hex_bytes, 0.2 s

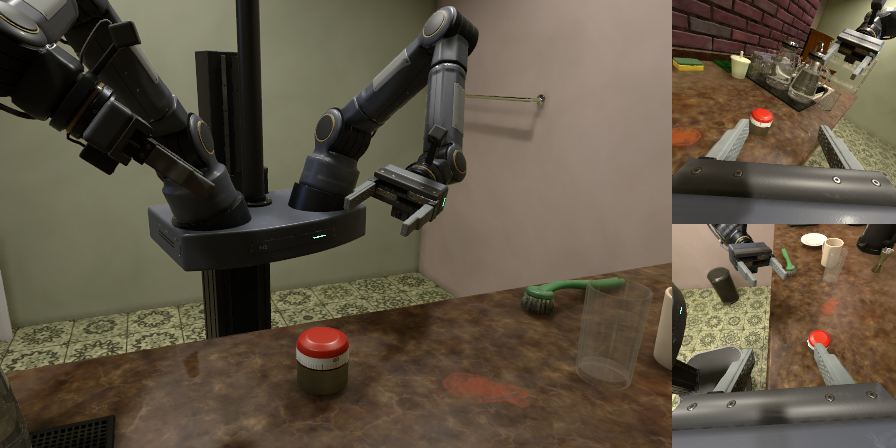R -162 117 562, 73 62 29, 39 -3 -92, 74. L 65 189 691, -56 17 -81, -82 -24 52, 86. Camera 352, 0 29 96, 100 -2 0

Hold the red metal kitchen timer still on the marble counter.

7FE9859428B26CC75053C73A7B397E8F17B287437D
